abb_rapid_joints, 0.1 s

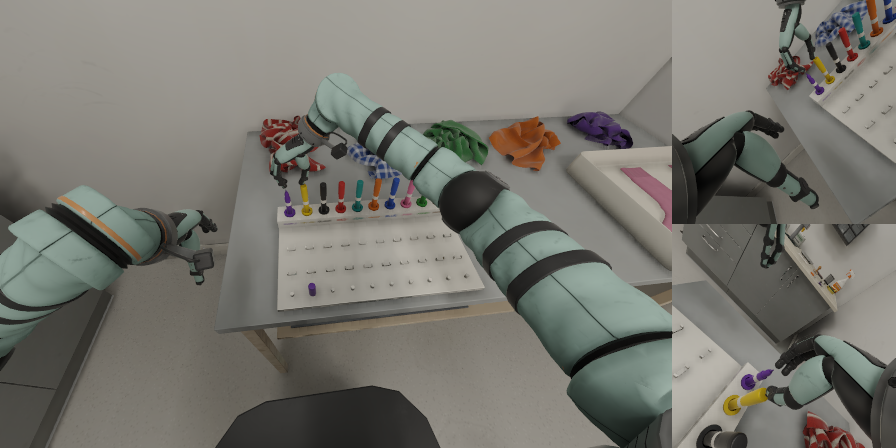R joints 80 21 -44 56 113 -90 -20, 590 25 144, 1 0 -100, 4 100 0, 25, tips 13 22 104, 20 60 105, 5 59 105. L joints 48 48 -27 144 108 -153 132, 398 170 177, 0 0 -100, -100 0 0, 81, tips 13 10 103, 18 -89 104, 3 -90 105. Torso joints 223. Base. Camera 148 -10 540, 61 -9 -79, -13 -99 2
T_ROB_R: MoveAbsJ [80.4,20.7,-43.5,55.6,112.9,-90.0,-19.9], vmax, fine, tool0;
T_ROB_R: g_MoveTo 25.1;
T_ROB_R: Set_thumb [12.7,21.8,103.6];
T_ROB_R: Set_index [20.2,59.6,105.1];
T_ROB_R: Set_middle [5.5,59.4,105.5];
T_ROB_L: MoveAbsJ [48.2,48.4,-26.8,143.6,107.7,-153.0,132.4], vmax, fine, tool0;
T_ROB_L: g_MoveTo 80.6;
T_ROB_L: Set_thumb [12.7,10.3,103.3];
T_ROB_L: Set_index [17.8,-89.1,104.2];
T_ROB_L: Set_middle [3.4,-89.6,105.2];
Set_torso [223.2];
Set_base [0.0,0.0,0.0];

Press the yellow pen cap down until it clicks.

T_ROB_R: MoveAbsJ [80.5,21.8,-43.1,57.4,113.6,-90.6,-18.7], vmax, fine, tool0;
T_ROB_R: g_MoveTo 35.4;
T_ROB_R: Set_thumb [12.7,11.8,105.6];
T_ROB_R: Set_index [20.2,60.4,105.1];
T_ROB_R: Set_middle [5.5,60.3,105.5];
T_ROB_L: MoveAbsJ [48.6,48.8,-26.9,143.8,108.1,-153.0,132.8], vmax, fine, tool0;
Set_base [0.2,0.0,0.0];
